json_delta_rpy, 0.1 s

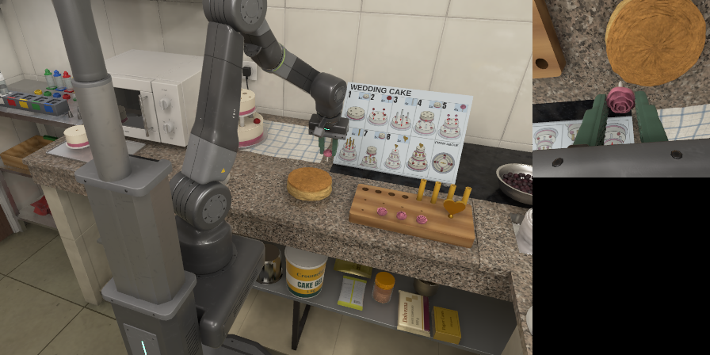R 486 -218 156, 26 0 -97, 0 100 -1, 27. Base. Camera -577 -417 743, 78 30 -54, 35 -94 -1

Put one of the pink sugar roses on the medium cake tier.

{"arm": {"position": {"x": 15.2, "y": 21.5, "z": 6.2}, "grip": 0.20}}
